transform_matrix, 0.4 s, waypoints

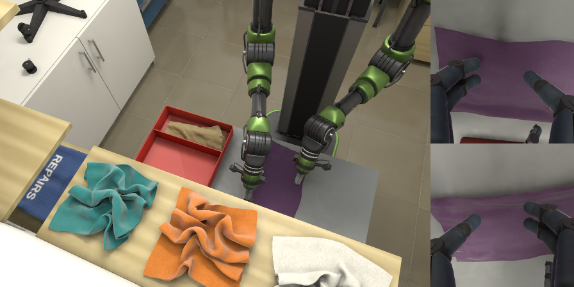R 555 -71 55, -3 9 -100, -100 3 3, 54, tips 0 -36 146, 12 34 147, -12 35 147. L 439 60 54, -3 -9 -100, 100 2 -3, 54, tips 0 36 146, 12 -35 147, -12 -35 146. Base. Camera 968 38 1183, -42 -24 -88, -38 92 -8
right matrix: -0.029 -0.999 -0.030 0.555 -0.996 0.027 0.086 -0.071 -0.085 0.032 -0.996 0.055; gripper: 0.054; thumb: 0.000 -0.036 0.146; index: 0.012 0.034 0.147; middle: -0.012 0.035 0.147
left matrix: -0.024 0.999 -0.030 0.439 0.996 0.022 -0.086 0.060 -0.086 -0.032 -0.996 0.054; gripper: 0.054; thumb: 0.000 0.036 0.146; index: 0.012 -0.035 0.147; middle: -0.012 -0.035 0.146
base: 0.000 0.000 0.000

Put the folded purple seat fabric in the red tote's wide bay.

right matrix: -0.002 -1.000 -0.002 0.507 -0.996 0.001 0.084 -0.073 -0.084 0.002 -0.996 0.054; thumb: 0.000 -0.037 0.145; index: 0.012 0.035 0.146; middle: -0.012 0.035 0.146
left matrix: -0.005 1.000 -0.004 0.497 0.997 0.005 -0.082 0.059 -0.082 -0.004 -0.997 0.054; thumb: 0.000 0.037 0.145; middle: -0.012 -0.035 0.147
